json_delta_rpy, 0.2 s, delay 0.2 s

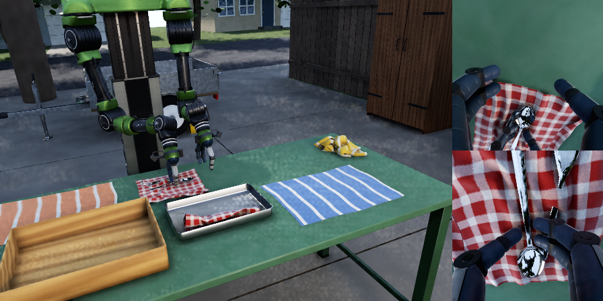R 533 21 21, 0 1 -100, -100 5 0, 13, tips 0 -15 145, 12 15 147, -12 14 147. L 515 170 60, 0 0 -100, 99 14 0, 65, tips 0 42 146, 12 -41 147, -12 -40 147. Base. Camera 1791 -231 673, -86 33 -39, 38 92 -5

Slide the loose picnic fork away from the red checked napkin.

{"right": {"position": {"x": 0.1, "y": -1.3, "z": 8.9}, "grip": 0.13, "thumb": {"thumb_x": 0.0, "thumb_y": -1.3, "thumb_z": -0.8}}}
